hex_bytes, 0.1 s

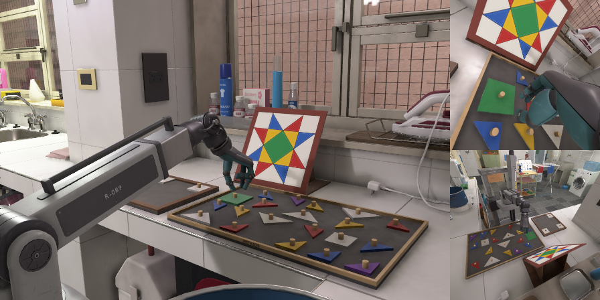R 31 372 1184, 0 100 1, 89 0 45, 21, tips 15 30 122, 24 66 123, 6 66 123, -9 31 78, -18 32 70. Base. Camera 1307, -1 21 98, 100 3 0

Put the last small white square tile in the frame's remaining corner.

6CF8527FE8047F5880C56800800800800800800800800800800800800800800800800800800
